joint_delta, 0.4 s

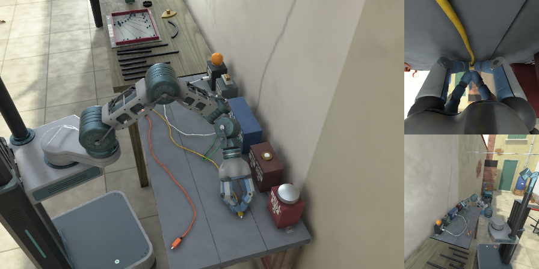R joints 47 -28 49 89 59 26 10, 472 -511 24, -27 -73 -63, 50 -67 55, 8, tips 0 -19 156, 19 0 156, 0 9 152, -9 0 152. Torso joints 515. Camera 48 -985 990, 36 60 -71, 86 -52 0

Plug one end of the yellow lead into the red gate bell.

R499501490502504504492492t500511495i481500490m500491494r509500495
